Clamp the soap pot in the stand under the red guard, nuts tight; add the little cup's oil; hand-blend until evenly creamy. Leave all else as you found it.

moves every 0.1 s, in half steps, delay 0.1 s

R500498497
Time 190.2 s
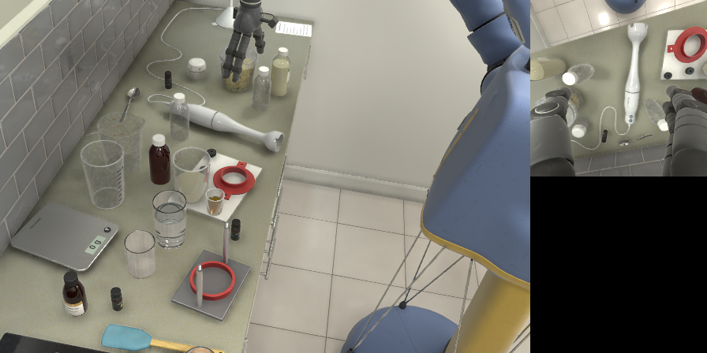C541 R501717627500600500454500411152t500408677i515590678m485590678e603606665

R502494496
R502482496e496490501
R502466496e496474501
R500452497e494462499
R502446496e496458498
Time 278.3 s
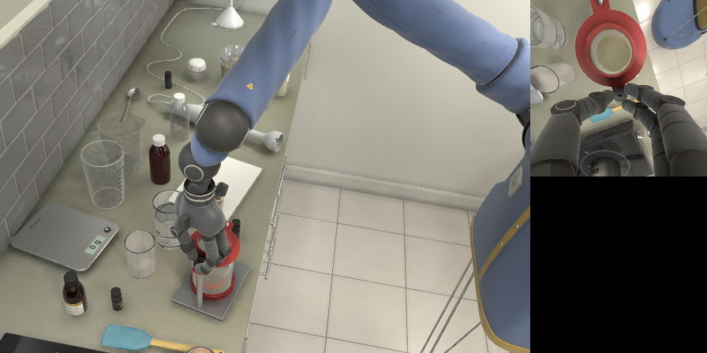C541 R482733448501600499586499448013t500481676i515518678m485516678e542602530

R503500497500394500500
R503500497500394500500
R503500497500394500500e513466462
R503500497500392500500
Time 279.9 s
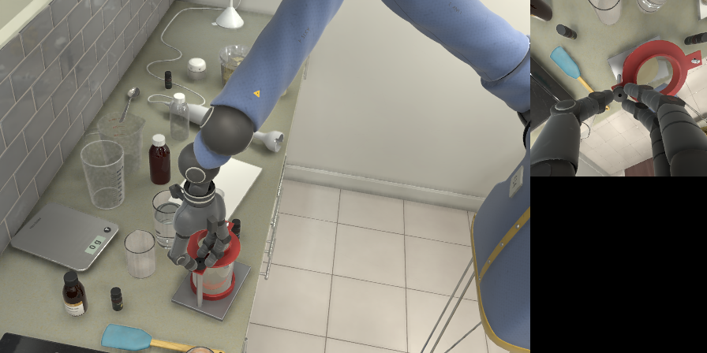C541 R482733448501600500581500558013t500481676i515518678m485516678e547589519

R501506502500610500500e478552533
R503506500502610499500
R503506500502610499500
R503506500502610499500e481550528
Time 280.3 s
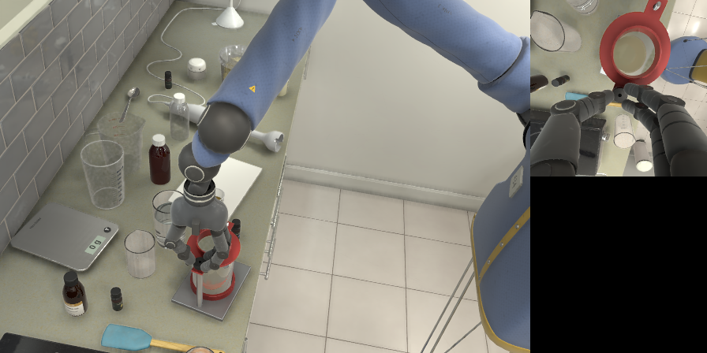C541 R482733448500600499599499484013t500481676i515518678m485516678e543597527

R504506502500608500500
R506506501500606500500
R506506501502604499500e485548520
R504506499502604499500
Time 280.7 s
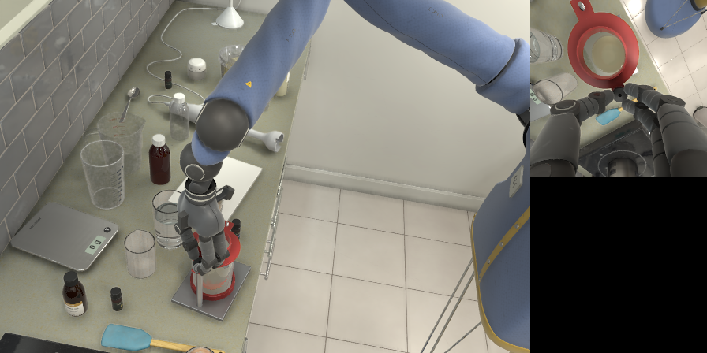C541 R482733448500600499560499420013t500481676i515518678m485516678e541606534

R506506498502604499500e487544513
R506506498500606500500
R506506498500606500500e487544513
R506506498500604500500
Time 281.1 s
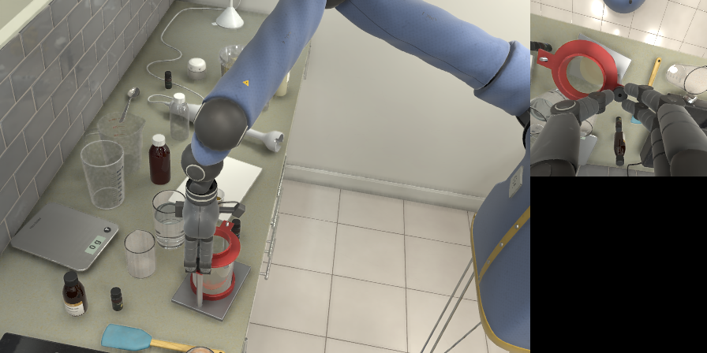C541 R482733449499600499490499400013t500481676i515518678m485516678e539614537

R505506496502604499500
R505506496500604500500e489542506
R503506495500582500500
R503506497500542500500
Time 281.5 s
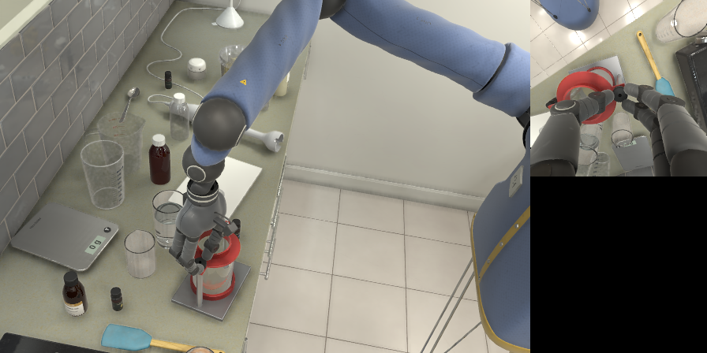C541 R483733449499600500427499432014t500481676i515518678m485516678e537621539

R503506497500514500500
hold
hold
R502500496e500496497
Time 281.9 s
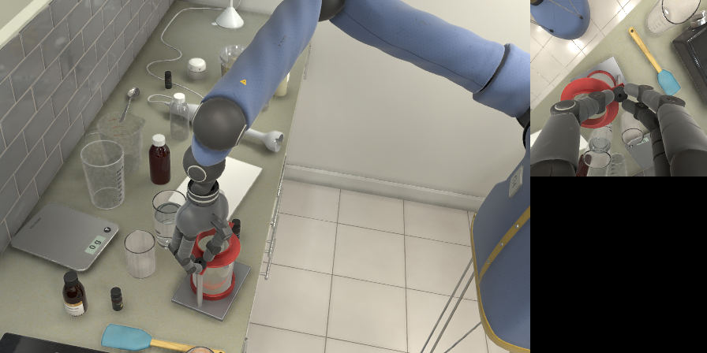C541 R483733448499600500420499440014t500481676i515518678m485516678e537622540

R502496496500496500500e504476489
R500496497500464500500e509460485
R502496499500430500500
R502498499500410500500e507468487
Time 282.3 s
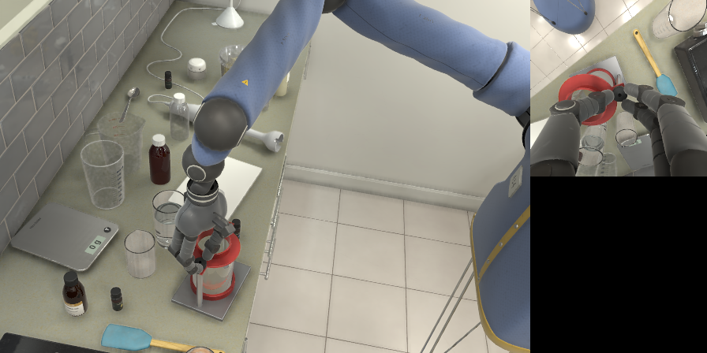C541 R482733449499600500432499427013t500481676i515518678m485516678e538617538

R500498497500402500500
R500498497500402500500
R500498497500408500500
R502498499500412500500
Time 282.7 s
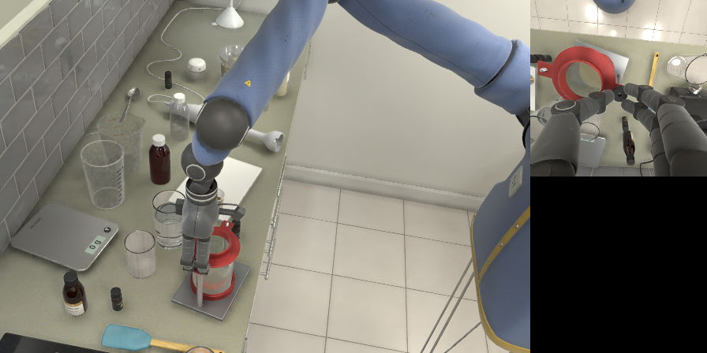C541 R482733449500600499495499400013t500481676i515518678m485516678e540610535

R500498497500408500500
R500500497500402500500
R502498496500396500500
R502498496500394500500e510466471
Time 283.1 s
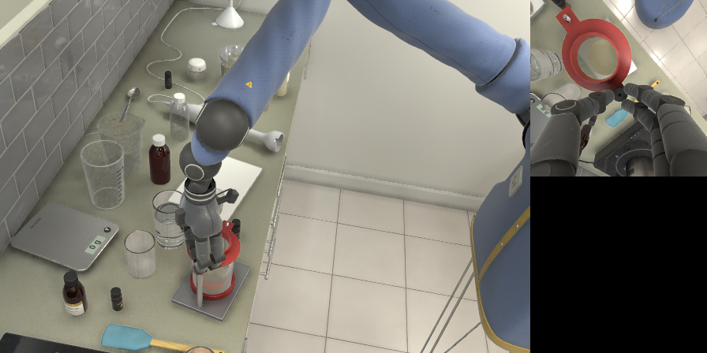C541 R482733448500600499559499420013t500481676i515518678m485516678e541605532

R502500496500394500500
R502498496501394502500
R502500496501394502500e511464463
R503500497500394500500
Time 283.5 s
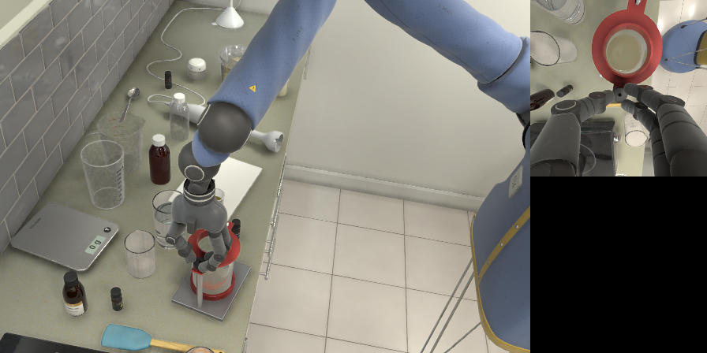C541 R482733448500600500599500484012t500481676i515518678m485515677e544597526

R503498497500392500500
R503500497500392500500e515466457
R503500497500394500500
R503500497500394500500
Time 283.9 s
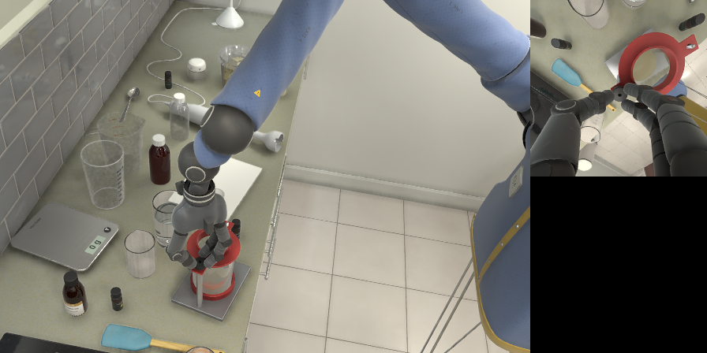C541 R482733448501600500581499559012t500482676i515518678m485515677e547588518

R503500497500394500500e516470453
R503500497500400500500
R502504499500436500500
R502506499500482500500e487520513
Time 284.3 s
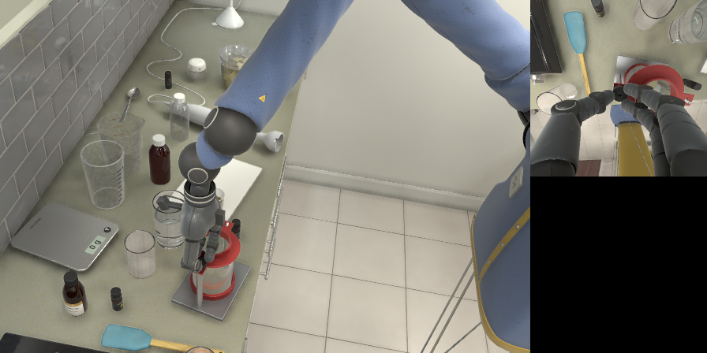C541 R482733448501600501522499598012t500482676i515518678m485515677e552580509

R502508499498536501500e465560564
R500506500498578501500e461574575
R498506501500598500500
R500506500502602499500
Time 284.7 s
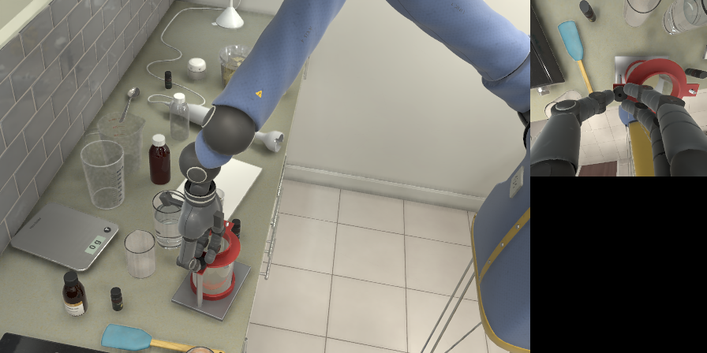C541 R482733448500600500551500586012t500482676i515517678m485516677e548587518

R502506499502602499500
R500506500501602502500
R501506502500602500500e481546528
R501506502502596499500
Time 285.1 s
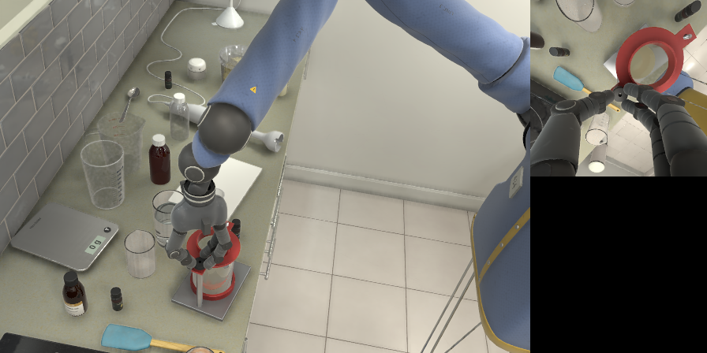C541 R482733448500600499595500531012t500482676i515518678m485516677e544596526

R503506500502562499500
hold
R504506499500506500500
hold
